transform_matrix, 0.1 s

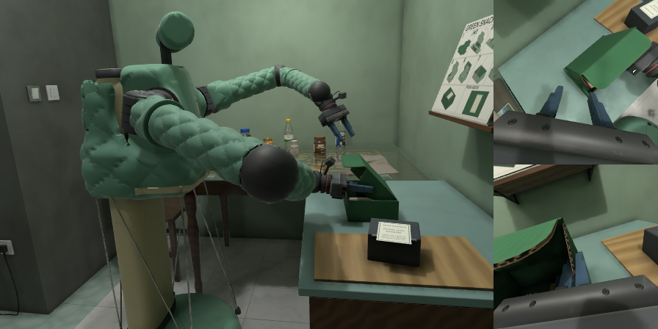R 758 -95 112, 99 -5 -12, -5 -100 -5, 2. L 705 157 248, 48 -32 -81, -77 -60 -22, 47. Base. Camera 601 -1214 463, -21 95 -23, 98 20 -6
right matrix: 0.118 -0.054 0.992 0.758 -0.054 -0.997 -0.048 -0.095 0.992 -0.048 -0.120 0.112; gripper: 0.002
left matrix: 0.418 -0.770 0.483 0.705 -0.733 -0.599 -0.322 0.157 0.537 -0.219 -0.814 0.248; gripper: 0.047
base: 0.000 0.000 0.000

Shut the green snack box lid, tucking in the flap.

right matrix: 0.120 -0.054 0.991 0.759 -0.055 -0.997 -0.047 -0.096 0.991 -0.049 -0.123 0.111; gripper: 0.000
left matrix: 0.380 -0.850 0.365 0.712 -0.815 -0.494 -0.301 0.130 0.436 -0.183 -0.881 0.248
